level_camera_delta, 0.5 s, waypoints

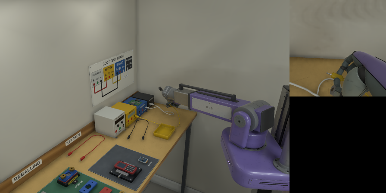R 189 784 1543, -23 91 34, 83 0 56, 0, tips 18 36 105, 19 57 103, 7 32 71, -8 28 65, -17 31 56. Base. Camera 845, 0 41 91, 100 0 0

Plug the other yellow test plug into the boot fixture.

R418492427501457500501t501514491i503487491m500501500r500501498l500500501 B500500500
